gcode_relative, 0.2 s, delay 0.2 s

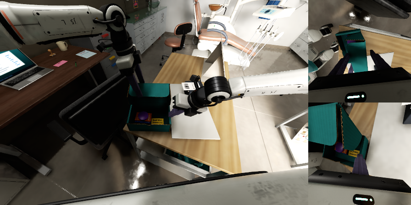R 424 -130 896, 30 34 -89, -8 -92 -38, 0. L 515 10 1011, -3 -21 -98, 99 -15 0, 84. Base. Head -7 50. Camera 144 -9 1332, 64 -8 -76, -12 -99 0

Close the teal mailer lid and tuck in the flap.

T2 G91 G1 X-2.7 Y0.4 Z0.7 A0.0 B0.0 C0.0 S52.8
